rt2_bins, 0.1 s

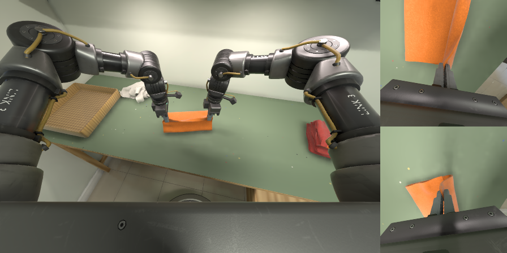R 553 -101 863, -5 8 -100, -100 -6 5, 4. L 539 123 865, -6 -8 -100, -100 -5 6, 3. Base. Head 0 54. Camera 122 0 1384, 58 0 -81, 0 -100 0

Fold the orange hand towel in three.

0 138 129 125 127 130 128 246 138 129 125 129 129 128 242 128 128 128 128 128
